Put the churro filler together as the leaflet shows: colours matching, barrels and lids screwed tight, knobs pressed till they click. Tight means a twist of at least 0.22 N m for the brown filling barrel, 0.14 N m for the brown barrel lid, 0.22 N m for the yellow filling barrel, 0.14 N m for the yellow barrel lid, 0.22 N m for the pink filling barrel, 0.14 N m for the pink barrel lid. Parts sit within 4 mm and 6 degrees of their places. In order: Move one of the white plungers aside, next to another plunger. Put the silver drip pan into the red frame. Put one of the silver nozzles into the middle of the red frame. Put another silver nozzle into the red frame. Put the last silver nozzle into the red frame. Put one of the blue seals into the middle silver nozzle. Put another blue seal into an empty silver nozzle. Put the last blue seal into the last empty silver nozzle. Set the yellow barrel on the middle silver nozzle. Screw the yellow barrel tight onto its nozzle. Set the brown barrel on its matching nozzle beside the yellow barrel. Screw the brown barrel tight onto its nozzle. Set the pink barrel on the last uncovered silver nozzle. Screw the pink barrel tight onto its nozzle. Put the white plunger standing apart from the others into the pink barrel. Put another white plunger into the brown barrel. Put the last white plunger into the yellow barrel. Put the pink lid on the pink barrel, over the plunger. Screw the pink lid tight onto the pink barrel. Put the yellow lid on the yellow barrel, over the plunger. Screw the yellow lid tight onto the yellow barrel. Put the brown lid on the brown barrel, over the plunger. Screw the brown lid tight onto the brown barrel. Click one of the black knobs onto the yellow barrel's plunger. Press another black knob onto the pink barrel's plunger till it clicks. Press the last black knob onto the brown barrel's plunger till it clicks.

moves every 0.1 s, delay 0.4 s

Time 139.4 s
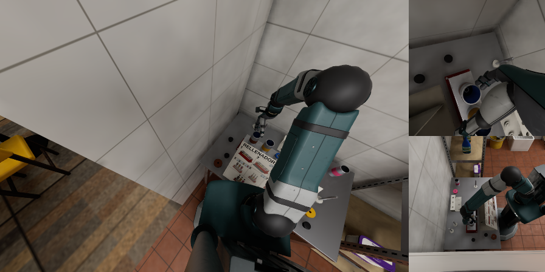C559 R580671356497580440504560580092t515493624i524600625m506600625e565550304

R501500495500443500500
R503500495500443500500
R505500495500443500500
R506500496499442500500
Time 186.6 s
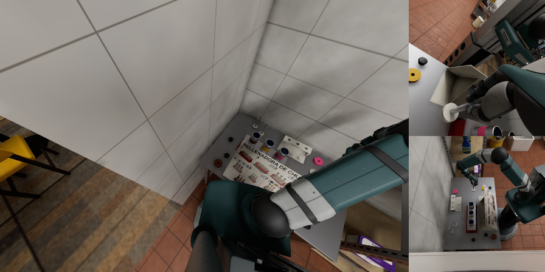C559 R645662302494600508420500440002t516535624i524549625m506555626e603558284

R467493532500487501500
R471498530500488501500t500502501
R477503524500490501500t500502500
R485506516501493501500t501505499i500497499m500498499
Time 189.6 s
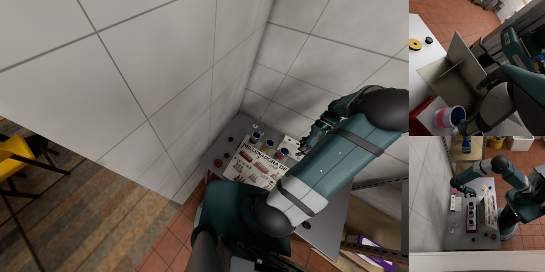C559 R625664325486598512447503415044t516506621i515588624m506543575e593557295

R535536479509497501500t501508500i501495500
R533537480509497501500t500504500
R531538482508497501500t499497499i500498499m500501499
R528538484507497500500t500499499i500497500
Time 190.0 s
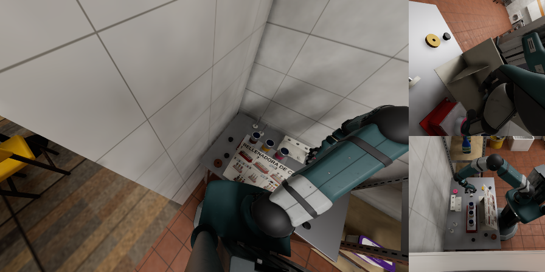C559 R642680315479594526449512415021t517522607i517572608m506543575e610569290

R526539485506497500500t500501500
R524539486506497499500t501503500
R522539487506497499500t500500499
R521538488505497499500t501502499i501496499m500500499
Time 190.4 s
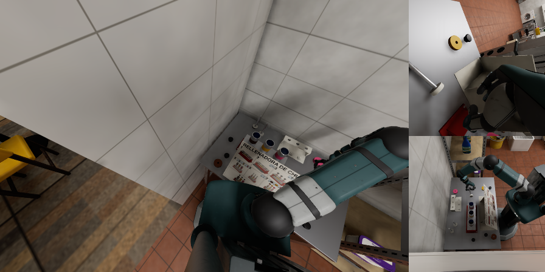C559 R656695306476590535452521415016t516524607i517568607m506543574e620583285

R520537489505497499500t500501500i500499500m500500501
R517531491504498499500t500503500i500497499m500500499
R512522493503499499500t500501500i500502500m500500501
R506512497
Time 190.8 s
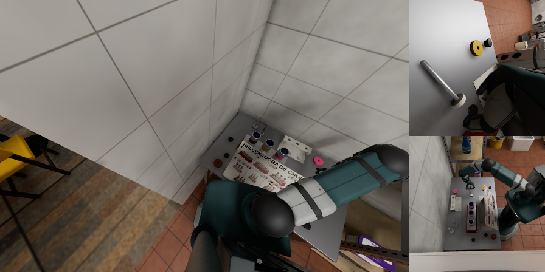C559 R664709301474587541455527415014t517526606i517566608m506544574e626595281

hold
hold
R500499501500500500500
hold
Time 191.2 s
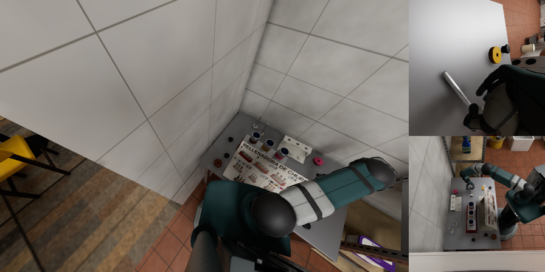C559 R672723296472585545459532415011t517529606i518565607m506544574e629611277

hold
R499500500
hold
hold
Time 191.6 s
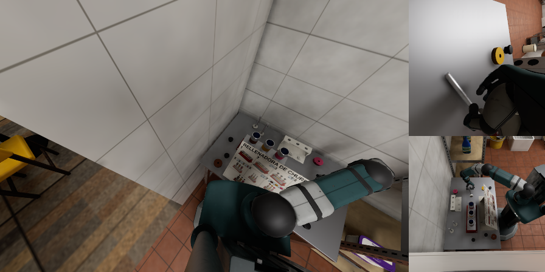C559 R672723297473585545459532415012t517528606i518566608m506544574e629611277

hold
R501507501
R501514501
R500517501
R501516500
R500516500
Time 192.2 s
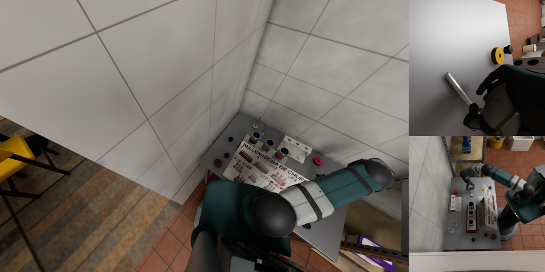C559 R672723297473585545459532415012t517528606i518566608m506544574e629611277

R500514500
R500509500
hold
Rt500500501
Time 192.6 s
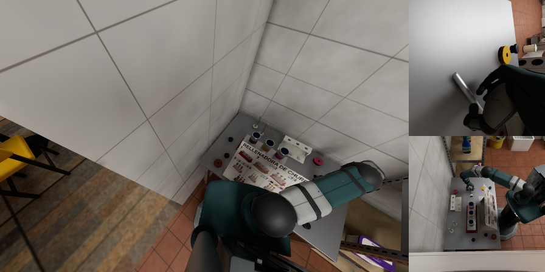C559 R672731297472585545459532415012t517528606i518566608m506544574e629620278

hold
Rt500505501i500496501
Rt500505500
Ri500495500
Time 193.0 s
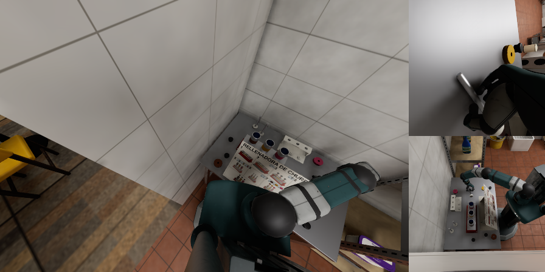C559 R672733297473585545459532415012t517528606i518566607m506544574e629622278

Ri500495500
Ri500495500
Rt500501500i500495500
Rt500502500i500495500
Rt500499500i500499500
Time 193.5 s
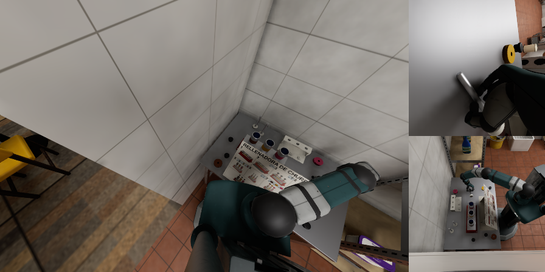C559 R672733297473585545459532415005t517533607i518562608m506544574e629622278

Rt501501498i501498498m500500499
Rt501503497i501496497m500500497
R501499499t501505497i501495497
R501492499m500500497
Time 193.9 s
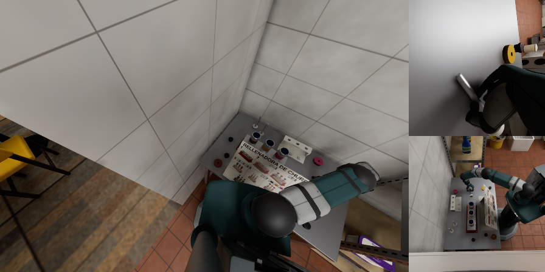C559 R672733297473585545459532415002t517534607i518558609m506544574e629622278

R500484500t500504499m500500497
R500479500t500502500i500497500m500500497
R499477500t500501500i500498500m500500497
R500477500i500498499m500500497
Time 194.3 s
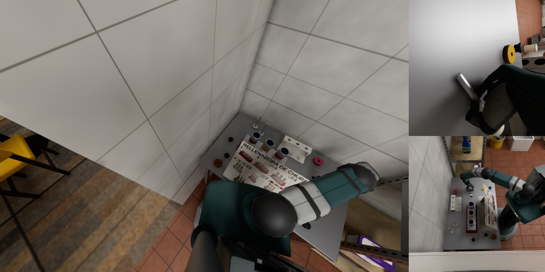C559 R672733297473585545459532415001t518534605i519557607m506544571e629621277

R500477500t500502499i501497498
R500479500
R500481500
R500488500i500498499
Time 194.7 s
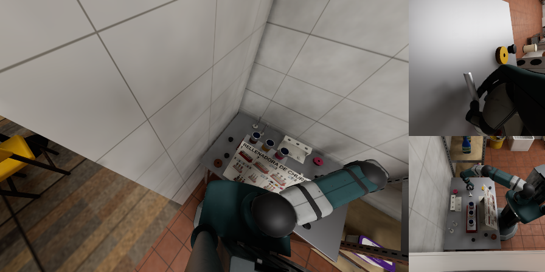C559 R672725297473585545459532415002t518534606i518557608m506544568e629613278

Rm500500501
hold
hold
R498499501498502500500t500503499i501497499
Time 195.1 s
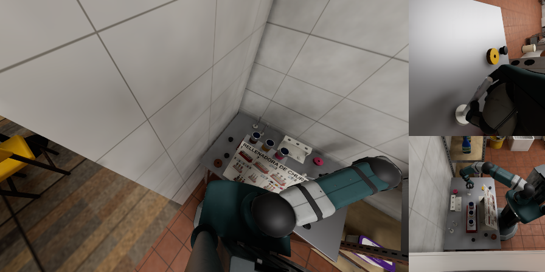C559 R672717297473585545459532415001t518534606i519557608m506544566e629606277

R496499502496506500500m500500499
R495498503493509500500
R494498505491512500500
R493497507490514500500t500504499i500496499m500501499
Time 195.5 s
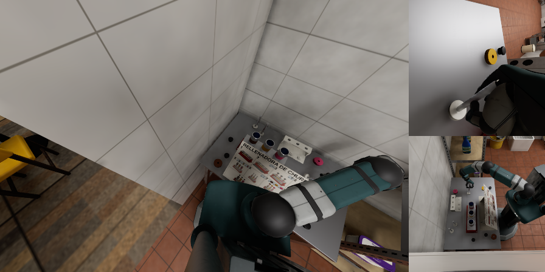C559 R672715297473585545458532415001t518534606i519557608m506544567e629605278

R493497508489514499500i500496498
R493498509488514499500
R493499509488514499500t501504498m500500499
R494500510488514499500
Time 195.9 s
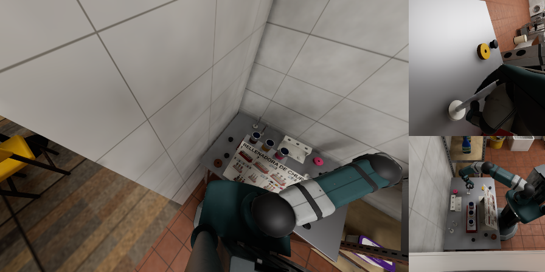C559 R670715299480590538444522420001t518534606i519556608m506544566e628604280

R494500511488513499500
R495500511488513499500
R496501510489512499500
R497501507491509499500
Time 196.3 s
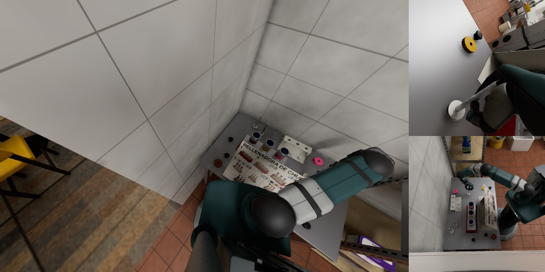C559 R667714302488596525429510430001t518535606i519556608m506544565e626606284

R498502505494506499500
R499501503497503499500
hold
Ri501496498m500500499
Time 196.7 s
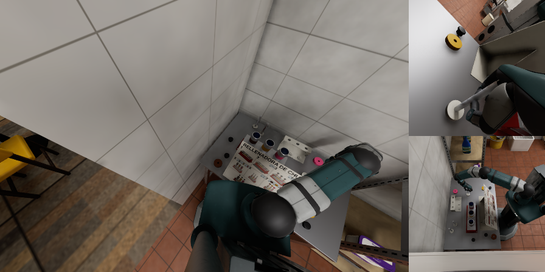C559 R666715306493599511419501442000t518535606i519556608m506544564e625611288

hold
Rt500503499i500497499
Rt500501500i500499500
Rt500499500i500501500m500500501
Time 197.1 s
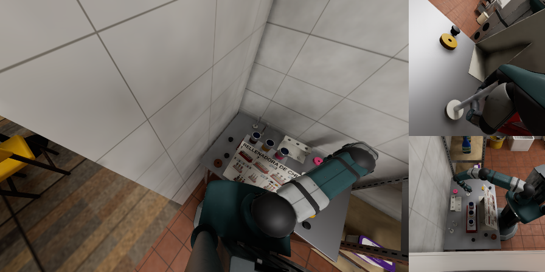C559 R666715307494599508417500444000t518535606i519556608m506544564e625612289

Rt500497500i499503500
Rt500495500i499505499
Rt499489500i498513499m500499504
Rt500493500i499510499m500500506
Ri499506500m500500506
Rm500500506
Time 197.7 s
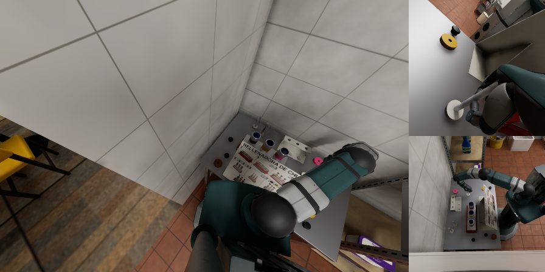C559 R666715307494599509417500444003t518533606i518558608m506544564e625612289

hold
hold
Rm500500501
R498498504500499500500
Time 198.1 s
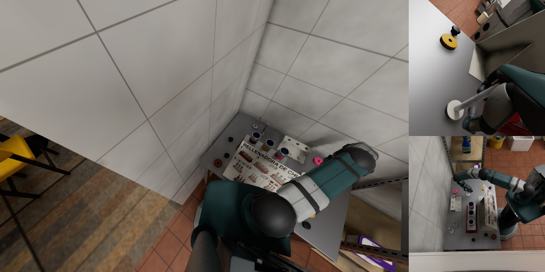C559 R666715307494599509417500444017t517525606i517569607m506544570e625612289

R493495511500497500500
R491485512500497500500
R494470508
R498459502
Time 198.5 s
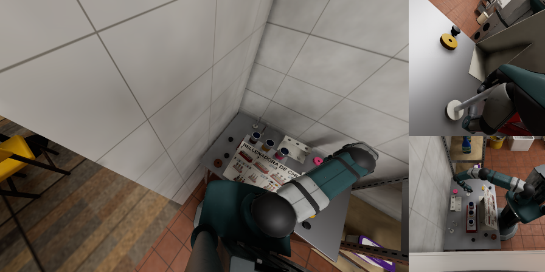C559 R665715307494599509418500443017t518525606i517569608m506544574e624611289

R500457499
R501462499
R502470499
R502481498
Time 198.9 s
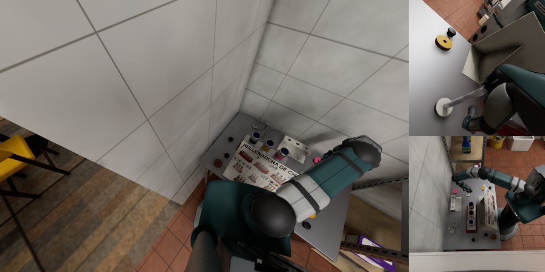C559 R663706311494599508419500441017t518525606i517569608m506544574e623605291

hold
hold
R500500501
hold
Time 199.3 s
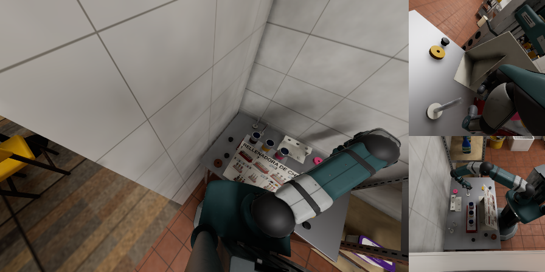C559 R664691310494599509419500441017t518525606i517569608m506544574e621592290

Rt500500501i500501502m500500501
Rt500495509i500508511m499501512
Rt502481517i502522517m498514535
Rt498470516i502531513m499544547
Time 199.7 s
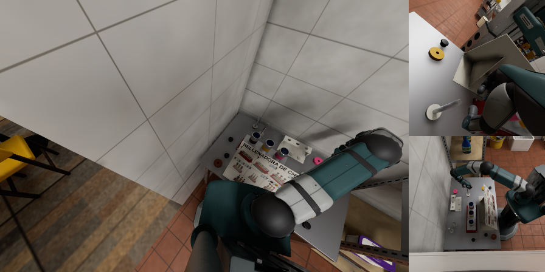C559 R664691310494599508419500441017t518525606i517569608m506544574e621592290

Rt498470507i505526504m501557536
Ri506513500m502543515
Rt499492498i505504499m502524501
Rt499497499m501510499
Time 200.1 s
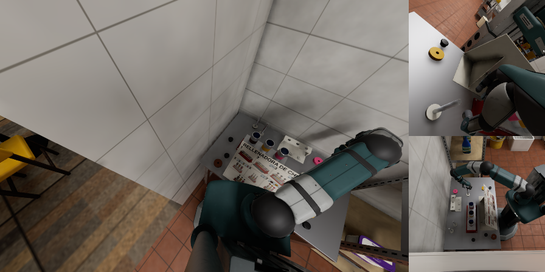C559 R664691310494599508419500441040t519513620i517586623m505549600e621592290

Rm500506500
hold
hold
hold
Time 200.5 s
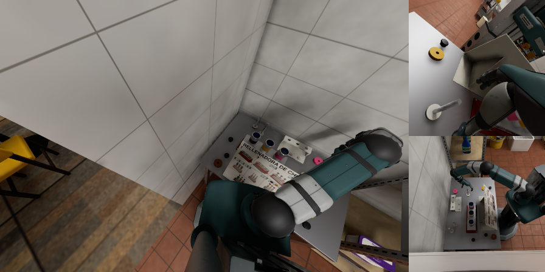C559 R664691310494599508419500441096t516489623i524605624m506602625e621592290

R504493496500501500500t500513502i500488502m500491500
R507488493500502500500t500517502i500483502m500488500
R507497493500502500500t500515501i500486501m500489500
R504511495t500511500i500490500m500488500
R502512498500501500500t500510500i500491500m500488500
Rt500513500i500490500m500488500
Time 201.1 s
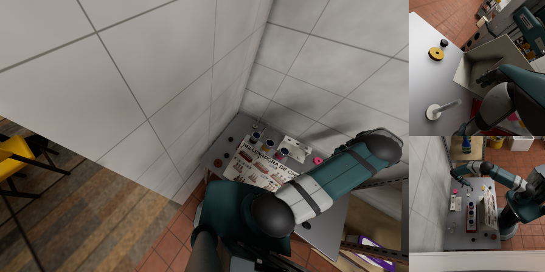C559 R665689309494599509418500442091t515495624i524598625m506601626e621591289

Rt500511500i500490500m500488500
Rt500509500i500490500m500488500
Rt500502500i500494500m500494500
Rt500503500i500496500m500495500
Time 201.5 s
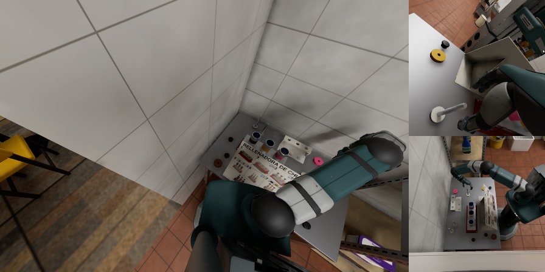C559 R666691307494599509417500444059t515510625i524583626m506586626e622593288

R500500500t500501499i500497499m500498499
Rt500506499i499496499m500496499
Rt500501500i500500499m500499500
Ri500501500
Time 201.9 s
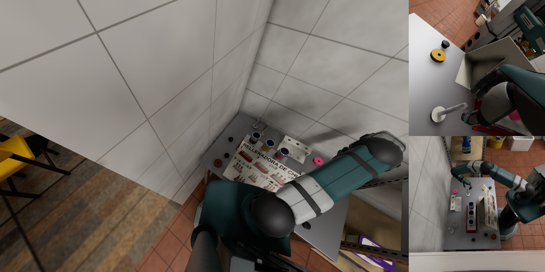C559 R666691307494599509417500444038t515520625i524572626m506573626e622593288

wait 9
R501507501
R501515501
R501521501
R500522500
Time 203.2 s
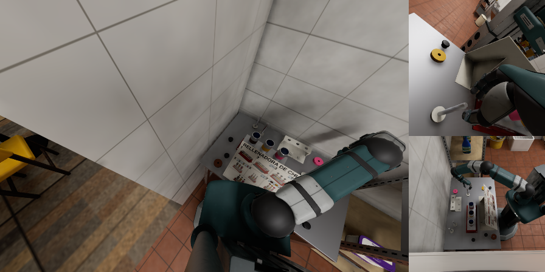C559 R666691307494599509417500444035t515522625i524571625m506572625e622593288

R500523500
R500523500
R500521500
R500517500
